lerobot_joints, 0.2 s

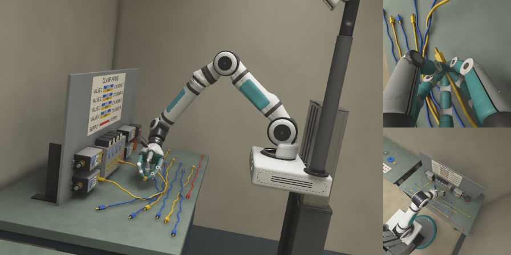R joints 8 43 104 57 60 37, 570 112 50, -2 74 -67, 4 -67 -74, 4, tips 0 -14 139, 9 -5 146, 6 4 146, -7 4 147, -9 -5 146. Torso joints 702. Base. Camera 285 1620 565, 9 -98 -19, -98 -12 15
{"j1.pos": 8.2, "j2.pos": 43.1, "j3.pos": 104.4, "j4.pos": 57.1, "j5.pos": 60.1, "j6.pos": 36.8, "grip.pos": 2, "thumb_x.pos": 0.0, "thumb_y.pos": -14.3, "thumb_z.pos": 138.7, "index_x.pos": 9.4, "index_y.pos": -5.2, "index_z.pos": 145.9, "middle_x.pos": 6.4, "middle_y.pos": 4.1, "middle_z.pos": 146.1, "ring_x.pos": -6.7, "ring_y.pos": 4.2, "ring_z.pos": 146.5, "little_x.pos": -8.9, "little_y.pos": -4.6, "little_z.pos": 146.3, "t1.pos": 701.9, "forward.pos": 0.0, "left.pos": 0.0, "turn_left.pos": 0.0}

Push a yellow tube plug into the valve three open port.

{"j1.pos": 8.4, "j2.pos": 42.4, "j3.pos": 104.5, "j4.pos": 57.0, "j5.pos": 60.8, "j6.pos": 37.1, "grip.pos": 21, "thumb_x.pos": 0.0, "thumb_y.pos": 1.8, "thumb_z.pos": 128.9, "index_x.pos": -29.7, "index_y.pos": 9.3, "index_z.pos": 105.6, "middle_x.pos": -21.0, "middle_y.pos": -28.6, "middle_z.pos": 102.3, "ring_x.pos": 21.1, "ring_y.pos": -28.7, "ring_z.pos": 102.6, "little_x.pos": 30.4, "little_y.pos": 11.2, "little_z.pos": 104.9, "t1.pos": 701.8, "forward.pos": 0.0, "left.pos": 0.0, "turn_left.pos": 0.0}
